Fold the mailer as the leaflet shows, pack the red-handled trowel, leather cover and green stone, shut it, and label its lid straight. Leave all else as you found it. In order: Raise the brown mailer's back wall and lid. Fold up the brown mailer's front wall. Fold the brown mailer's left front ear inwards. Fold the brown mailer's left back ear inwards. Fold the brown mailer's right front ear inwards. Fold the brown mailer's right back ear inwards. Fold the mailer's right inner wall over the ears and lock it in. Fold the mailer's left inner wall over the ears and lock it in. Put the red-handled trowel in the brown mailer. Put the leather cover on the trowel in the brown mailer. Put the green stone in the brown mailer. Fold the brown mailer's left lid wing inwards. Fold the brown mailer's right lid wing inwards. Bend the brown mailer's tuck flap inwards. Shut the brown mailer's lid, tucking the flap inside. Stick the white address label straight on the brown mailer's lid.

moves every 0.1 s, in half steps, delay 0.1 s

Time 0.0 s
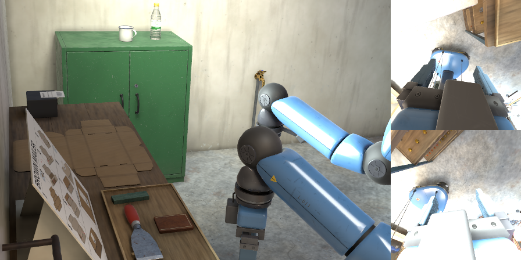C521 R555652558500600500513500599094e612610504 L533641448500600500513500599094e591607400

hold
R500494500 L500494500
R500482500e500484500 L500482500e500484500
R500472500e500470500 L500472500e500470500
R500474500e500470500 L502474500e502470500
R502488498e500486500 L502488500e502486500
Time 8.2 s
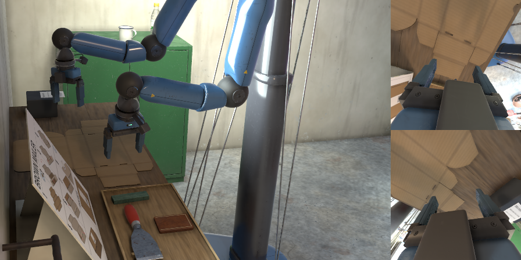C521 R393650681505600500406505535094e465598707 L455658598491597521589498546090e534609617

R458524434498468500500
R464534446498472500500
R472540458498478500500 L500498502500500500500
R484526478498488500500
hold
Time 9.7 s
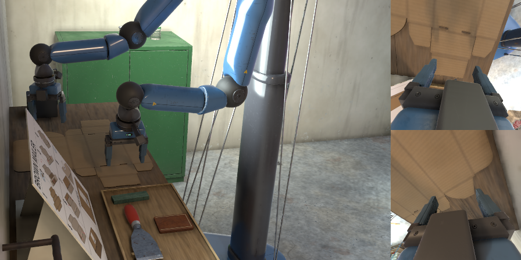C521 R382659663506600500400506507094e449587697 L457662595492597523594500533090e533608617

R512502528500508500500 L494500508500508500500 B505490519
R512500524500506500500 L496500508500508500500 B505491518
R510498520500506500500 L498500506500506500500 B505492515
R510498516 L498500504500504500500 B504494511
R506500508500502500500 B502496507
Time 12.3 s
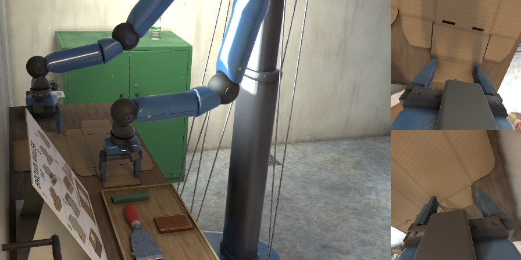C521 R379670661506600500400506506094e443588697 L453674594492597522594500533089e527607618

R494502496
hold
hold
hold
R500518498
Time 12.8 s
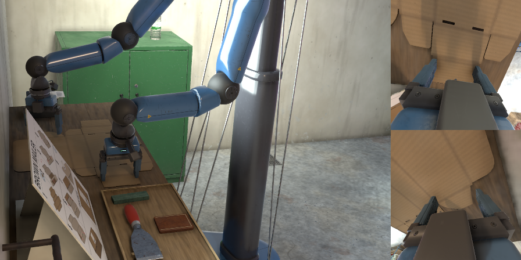C521 R378670661506600500400506506094e442588696 L453674594492597522594500533089e527607618

R502532498
R502528498
R502516498
R506508502
R512508504
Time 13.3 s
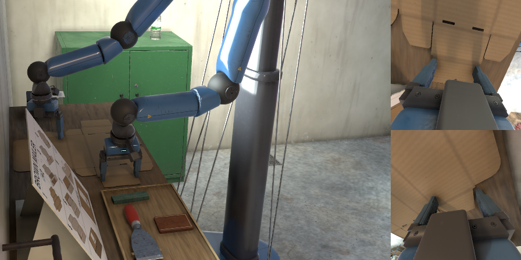C521 R379674661505600500400505506094e441587696 L453674594492597522594500533089e527607618

R514506506
R514504506504500496500
R508496504514500494500
R506488500524500494500
R504482500530496496500
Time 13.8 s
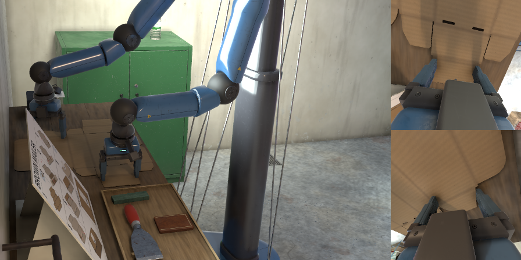C521 R381674663506600507400505506094e444589696 L453674594492597522595500532089e527607618

R506478502532490496500
R506472506524482498500
R506466510512476498500
R512462510498480496500
R516454510486488496500
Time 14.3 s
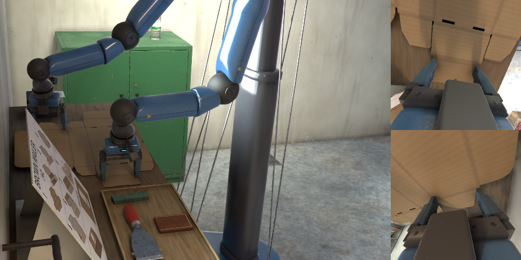C521 R382665665503597526400505493094e444587691 L453674594493597523595500531090e527607618

R524450510478494494500
R530446512476496494500
R536446512476496494500
R540446514476496494500
R548446516484496498500
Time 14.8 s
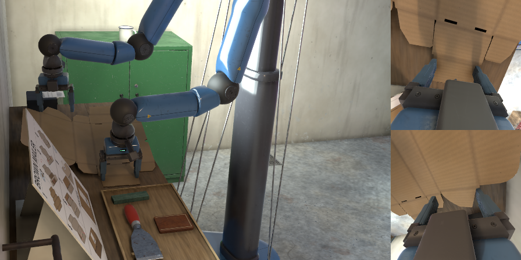C521 R389650669504600504401505486094e455598702 L453674594493597522595500531090e527607618

R554450518492494504500
R562458520488492508500
R572466524480490508500
R582474527476490504500
R588484529476492502487
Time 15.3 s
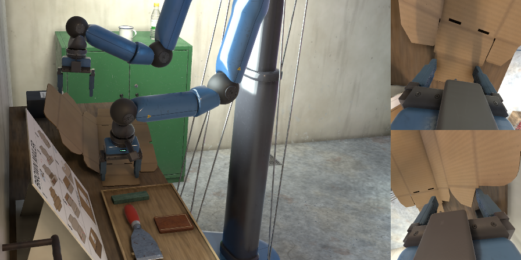C521 R405637676497599488402495481094e472606713 L453674594493597523595500531090e527607618

R586496527478494500500
R582506525482496498473
R576516521490500496500
R572524520496502496463
R570530520502502496500
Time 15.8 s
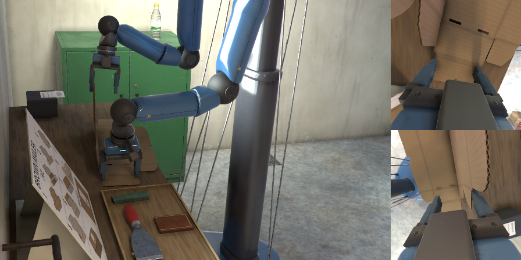C521 R428638684496596472403490480068e497610725 L453674594492597523595500531090e527607618

R564532518504502494485
R554534514502502492500
R548538512502500492500
R546544510502500494500
R542544510502500494500
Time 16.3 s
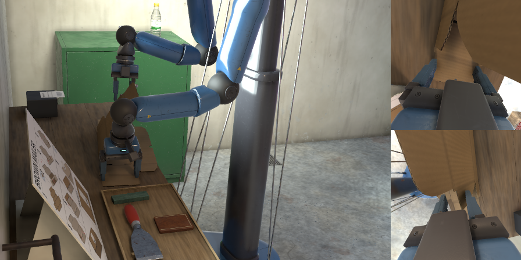C521 R444647689500596473402495481046e515607731 L453674594492597523595500531090e527607618

R524528504
R506510500
hold
hold
R514502494500506500500
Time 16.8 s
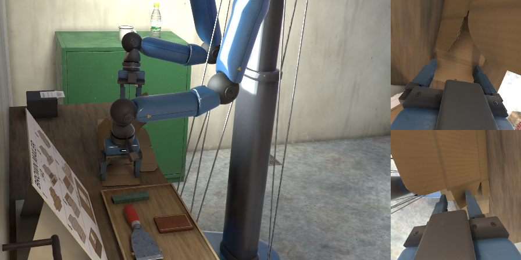C521 R449652690502596474402497481046e521605734 L453674594492597523595500531090e527607618

R530502490500510500500
R524502492502508500500
R504498494
R478480492500500500500
R458462488498500502507
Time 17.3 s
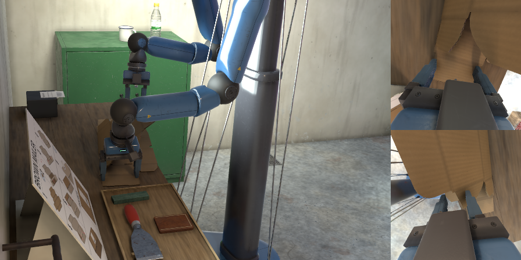C521 R453651689500597474401496486046e525603738 L453674594492597523595500531090e527607618

R450460486498500504500
R450464484500500504520
R450468484500502504500
R454470486500502504500
R466460496500500502500
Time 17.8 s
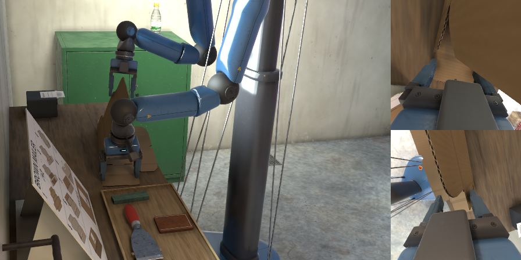C521 R440641686496596473401492487066e514607732 L453674594492597523595500531090e527607618

R482450502500504500528 L502518500500496500460
R514476494498528500500 L504502502500496500460
R536508482494552500500 L510482508500496500460
R530526474492560500500 L526472518498496500500
R508534470492562500500 L540474528496498498460
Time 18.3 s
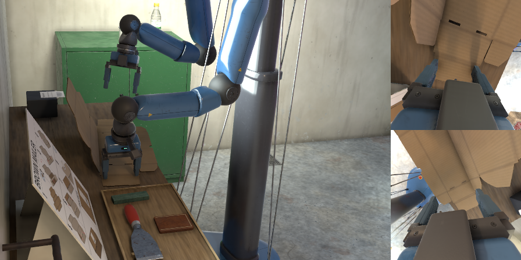C521 R441635684488595473401491514094e514607733 L454671595492597522594500533076e529608619

R492544464492564500500 L544480534494498496460
R482548458492564500500 L540482532494500496460
R476550454492564500500 L536486534494500496460
R476550452494564500500 L532492538494498498500
R480550454494562500500 L526498544494498498500
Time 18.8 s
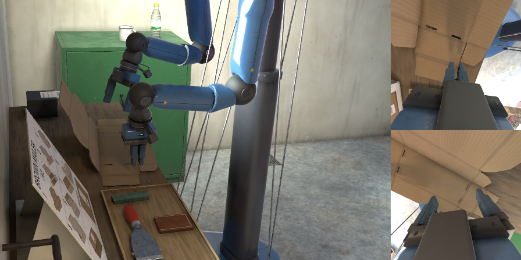C521 R438648673472594479428494569094e512606739 L466666604495599516594500534004e541610626

R482548456492562500500 L522500550494498496500
R482546460492564500500 L518502554494500496500
R482548464492560500500 L514506554496500496500
R478556470494536500500 L514508554496498496500
R478562478 L514506554494498498500
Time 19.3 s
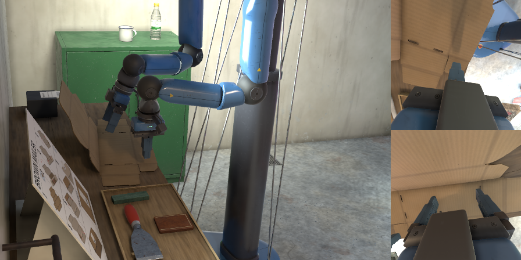C521 R432662661463593492477499597094e501609732 L471667618498599510593499536000e550610629

R482552488 L514504554494498498500
R486536496 L514506554494498496500
R480520496 L514506554496500498500
R472508492500496500500 L512506548496500498500
R474500488500494500500 L506514540494498496500
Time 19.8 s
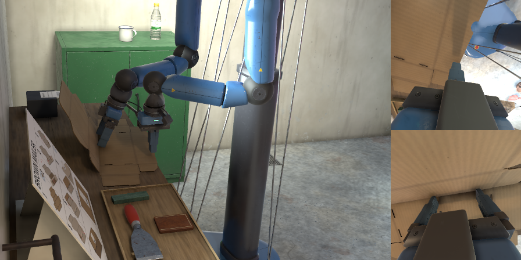C521 R426673658463593492478500598094e497610726 L475668633500600503593499537000e555609628

R478500490500494500500 L500520530
R478500488500492500500 L500514516498500498500
R478500488500492500500 L500504506500500500500
R478500490500492500500
R478500488500492500500
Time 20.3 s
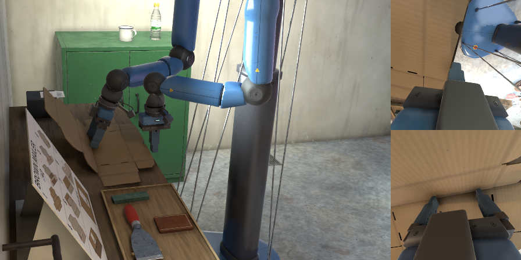C521 R420673655464593490471500596094e493610722 L475671639502600500592498538000e554609627

R480500490500494500500
R484500492500494500500
R490500494
R498500498
R508500502
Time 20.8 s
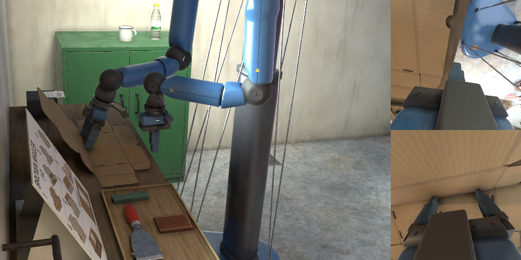C521 R415673653465593488466500594094e490609718 L475671639501600501592498538000e554609627

R512504504
R510520504
R504532502
R504534502
hold
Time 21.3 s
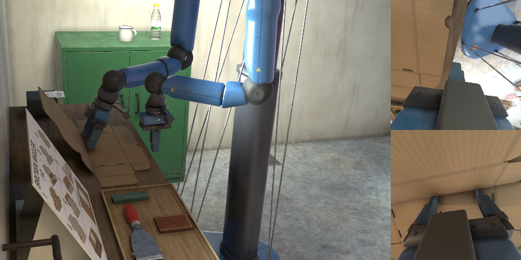C521 R417673653463592487466500594093e491609719 L476671639501600501593499538000e554609627

hold
hold
R504534504
hold
L494500496
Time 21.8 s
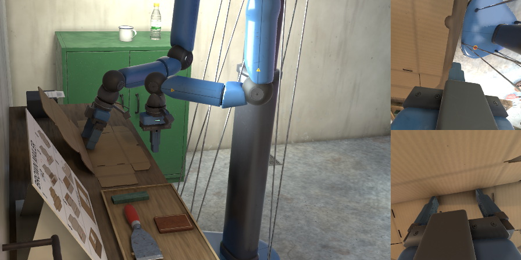C521 R417673653463592487466500594093e491609719 L476671639501600501592499538000e554609627

L492500494
hold
hold
hold
L486514498
L476526498500498498500
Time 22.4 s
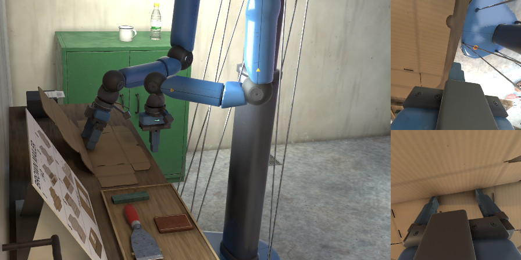C521 R417673653463592487466500594093e491609719 L475671639501600501592499538000e553609627

L480524498
L486516496
L488508494
L482506492
L478506490
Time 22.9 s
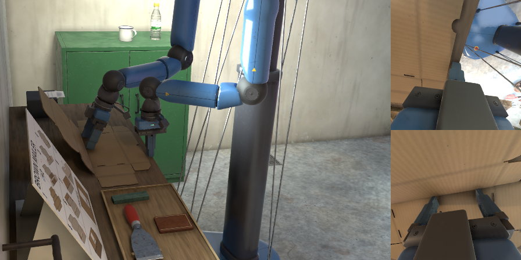C521 R417673653463592487466500594093e491609719 L472675639502600501592498539000e549609628

L478504490502498502500
L482502492510498506500
L486498494520500512500
L484494494528500514500
L484490494528500516500
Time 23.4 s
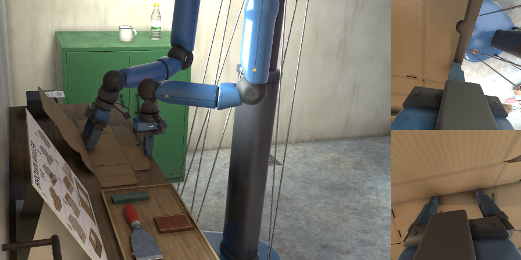C521 R417673653463592487466500594093e491609719 L471675638499600509592497539000e550610628

L482484494516510520500
L480478494502520524500
L478474494494514526500
L476470492492504528500
R506536504 L472470492490500528500
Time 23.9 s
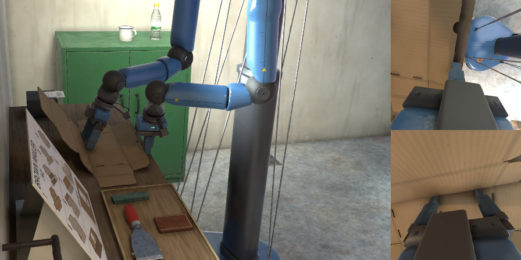C521 R417673653463592487467500594093e491609719 L469671637485597521595509529000e557609629

L466470492490500528500
L460472492494502520500
L458478490
L454484486
L450492482
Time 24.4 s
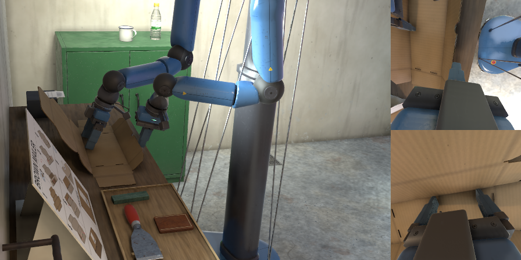C521 R416673653462592487468500595093e491609719 L464664635469594515592526528000e561608629

L448498480
L448502480
L452508482
L456516482
L460522484
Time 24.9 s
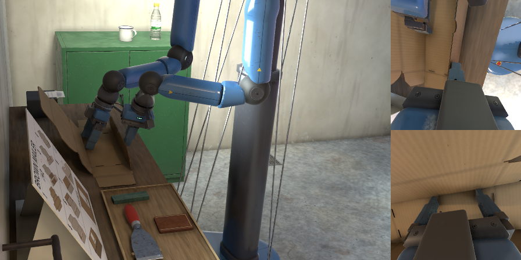C521 R416673653463592487468500595093e491609719 L452662631468593516592527528000e550609629

L466526486
L480518490
L492510494
hold
hold
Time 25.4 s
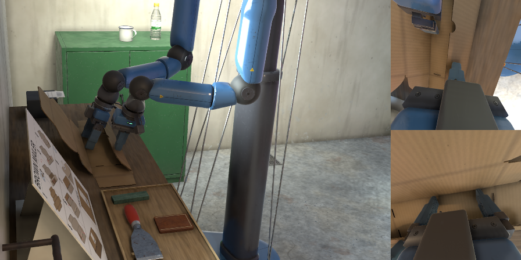C521 R416673653463592487468500595093e491609719 L446666629467593516592528527000e544610628

L510494500
L526482502502498498500
L538486502508474494500
L542496500514446490500
L544502500516434488500
